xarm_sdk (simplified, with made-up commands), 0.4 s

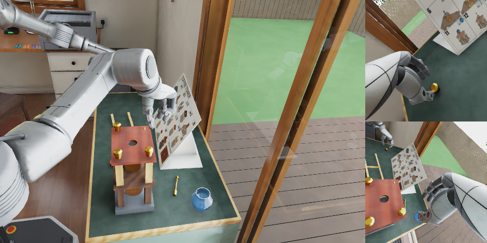R 625 -198 412, 0 0 -100, 70 71 0, 36, tips 14 25 134, 26 77 135, 6 77 135, -11 44 71. L 672 561 68, 0 0 -100, -97 23 0, 41, tips 14 -22 134, 26 -79 135, 7 -79 135, -11 -44 71. Base. Camera 518 -844 866, 23 79 -57, 97 -21 9
right.set_servo_cartesian([625.1, -198.1, 412.4, 179.7, 0.0, 135.2])
right.set_gripper_position(298)
right.move_thumb(14.3, 24.6, 133.9)
right.move_index(26.0, 77.2, 135.4)
right.move_middle(6.4, 77.1, 135.3)
right.move_ring(-10.7, 43.7, 71.0)
left.set_servo_cartesian([671.9, 560.7, 68.0, 179.9, 0.2, -103.3])
left.set_gripper_position(333)
left.move_thumb(13.9, -22.4, 134.2)
left.move_index(26.1, -79.2, 135.4)
left.move_middle(6.9, -79.1, 135.1)
left.move_ring(-10.8, -43.6, 71.0)
base.move(0.0, 0.0, 0.0)

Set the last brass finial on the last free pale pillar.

right.set_servo_cartesian([625.7, -197.9, 412.1, 179.7, -0.1, 135.2])
right.set_gripper_position(295)
right.move_thumb(14.7, 24.1, 133.9)
right.move_ring(-10.7, 43.6, 70.4)
left.set_servo_cartesian([672.7, 561.0, 34.3, 179.9, 0.2, -103.3])
left.set_gripper_position(230)
left.move_thumb(15.3, -29.3, 134.2)
left.move_index(26.1, -72.1, 135.4)
left.move_middle(6.9, -72.5, 135.2)
left.move_ring(-10.8, -43.7, 70.9)
